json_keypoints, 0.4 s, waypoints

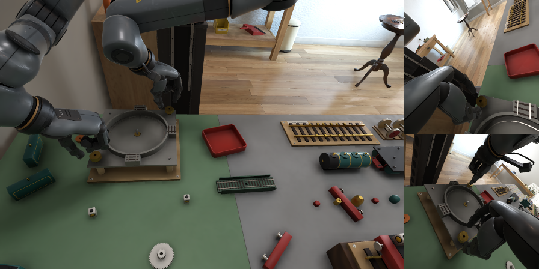R 538 -269 105, 0 0 -100, -41 91 0, 18, tips 16 22 124, 26 70 125, 6 44 75, -13 40 67. L 370 -90 104, 0 0 -100, 65 -76 0, 18, tips 17 -23 123, 26 -70 125, 6 -44 75, -13 -40 66. Base. Camera 903 -113 510, -68 18 -71, 17 98 9
{"right": {"points": [538.2, -269.0, 224.9, 545.6, -286.1, 104.8, 530.0, -251.1, 105.0], "thumb": [16.4, 22.1, 123.5], "index": [25.6, 70.2, 124.9], "middle": [5.6, 43.5, 75.4], "ring": [-13.1, 40.0, 67.0]}, "left": {"points": [369.8, -90.1, 224.2, 382.1, -104.5, 104.2, 357.1, -75.7, 104.3], "thumb": [16.6, -22.5, 123.3], "index": [25.6, -70.2, 124.7], "middle": [5.6, -44.2, 75.2], "ring": [-13.1, -40.2, 66.4]}, "base": [0.0, 0.0, 0.000]}

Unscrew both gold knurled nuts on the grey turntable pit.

{"right": {"points": [538.4, -268.7, 224.9, 545.8, -286.1, 104.9, 530.1, -251.1, 105.0], "thumb": [16.3, 22.1, 123.5], "index": [25.5, 70.3, 124.8], "middle": [5.6, 43.6, 75.6], "ring": [-13.1, 40.0, 67.2]}, "left": {"points": [370.8, -87.5, 215.9, 382.9, -101.8, 95.9, 358.2, -73.2, 96.0], "thumb": [16.3, -22.5, 123.5], "index": [25.5, -70.2, 124.7], "middle": [5.6, -44.2, 75.4], "ring": [-13.1, -40.2, 66.6]}}
